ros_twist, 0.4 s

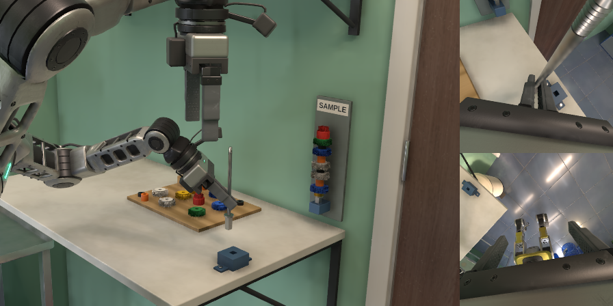R 382 -128 1226, 0 0 -100, 0 -100 0, 110. L 530 261 955, 69 -16 -71, -22 -98 0, 7. Base. Camera 225 -895 1402, 24 93 -27, 97 -25 3

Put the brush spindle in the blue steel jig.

right_twist: {linear: {x: 0.000, y: 0.000, z: 0.000}, angular: {x: 0.00, y: 0.00, z: 0.00}}
right_gripper: {position: 0.110}
left_twist: {linear: {x: -0.005, y: -0.051, z: -0.006}, angular: {x: 0.00, y: 0.00, z: 0.00}}
left_gripper: {position: 0.000}
cmd_vel: {linear: {x: 0.000, y: 0.000}, angular: {z: 0.000}}
